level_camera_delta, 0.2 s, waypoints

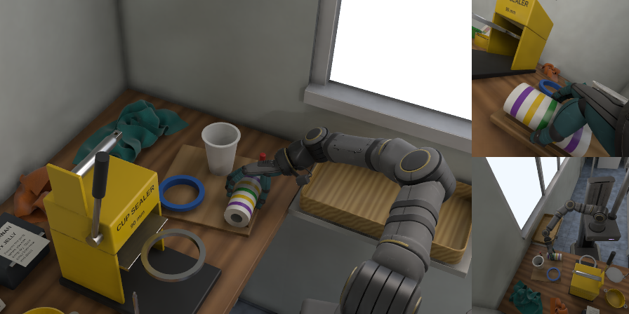R 41 1021 993, -35 89 -29, -92 -27 27, 60, tips 13 3 105, 18 75 105, 4 76 105. Base. Camera 1063, 1 67 74, 100 -2 0

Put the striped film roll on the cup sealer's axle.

R500500500500500500480t500504500i500494500m500495500 B500500500
